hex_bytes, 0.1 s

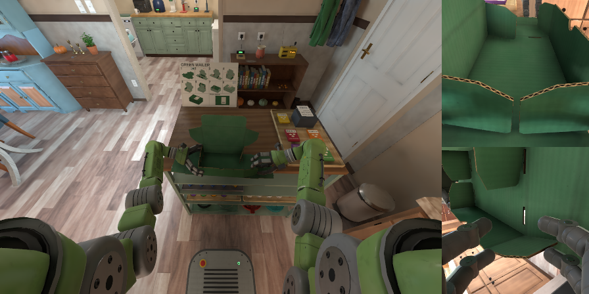R 172 617 394, -80 59 5, 59 80 -2, 44, tips 18 -30 146, 18 30 146, -18 38 146, -18 -30 146. L -87 649 452, 95 31 -4, -5 0 -100, 126, tips 18 82 138, 18 -84 140, -18 -81 141, -18 82 140. Base. Head 0 50. Camera 1580, 0 77 64, 100 0 0

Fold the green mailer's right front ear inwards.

8807B8862801889801A5A8008008008008008008007EC8008008008007FB7FA7FE8008008000008037658388008EB8498008EA8308007187FF800800800800800
